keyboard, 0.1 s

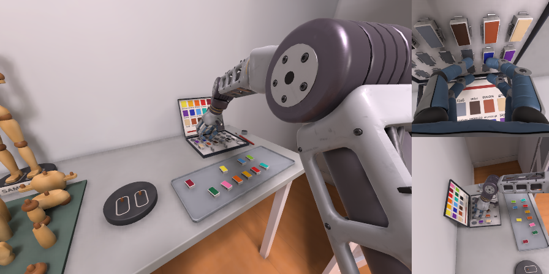R -2 268 637, -28 90 34, -87 -9 -48, 22, tips 18 -20 147, 18 18 142, -18 20 146, -18 -20 146. Base. Head 18 24. Camera 304, 0 40 92, 100 0 0

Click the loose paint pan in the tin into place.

> z4 index 0 1 2
